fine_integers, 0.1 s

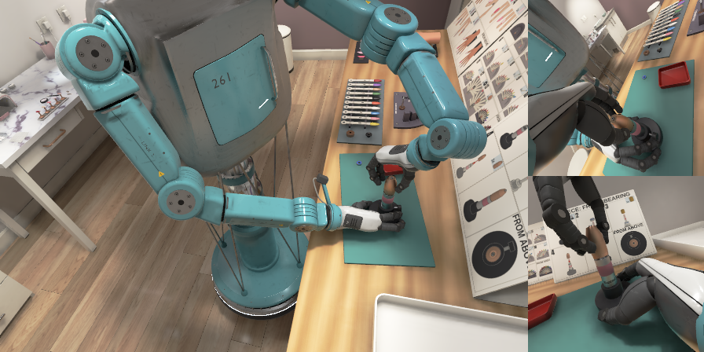R 439 126 21, 1 86 -51, 99 4 10, 67, tips 16 13 125, 22 91 128, 5 101 125. L 447 129 128, 0 -1 -100, 100 -3 0, 31, tips 15 -24 124, 24 -70 126, 6 -70 126. Base. Camera 663 -383 719, -56 42 -71, 70 70 -14
43909,12648,2140,-15309,-16890,-9726,6745,1645,1321,12492,2197,9077,12780,543,10055,12525,44687,12851,12761,22490,21803,-126,3125,1545,-2374,12425,2364,-7029,12567,627,-6968,12560,0,0,0

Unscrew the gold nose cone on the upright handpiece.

43953,12671,2042,-15359,-16833,-9580,5246,1995,4402,11801,1692,8185,12828,852,7989,12511,44783,12996,12730,24312,19896,20,3166,1553,-2395,12424,2407,-7071,12565,626,-6961,12563,3,-1,1
